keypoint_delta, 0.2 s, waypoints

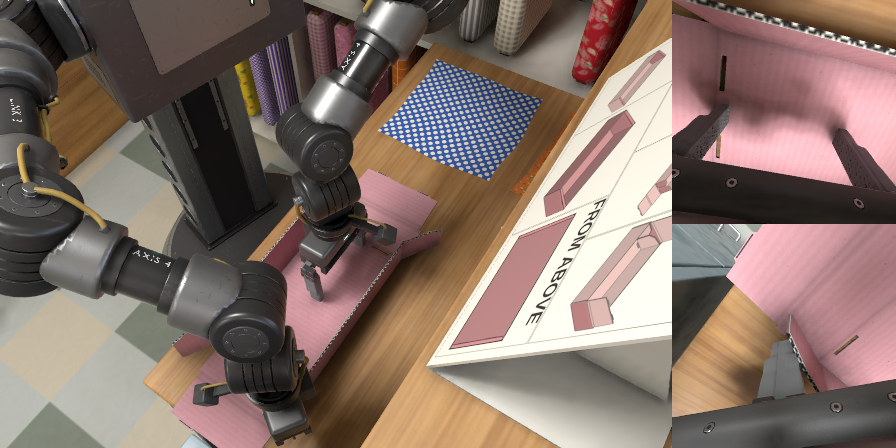R -132 861 263, 1 100 0, -36 1 93, 0. L -63 873 509, 1 100 0, -57 0 -82, 110. Base. Camera 887, -6 83 56, 100 8 0

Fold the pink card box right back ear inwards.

R484502512500499501499499501 L500512499497500498501500505 B500500500
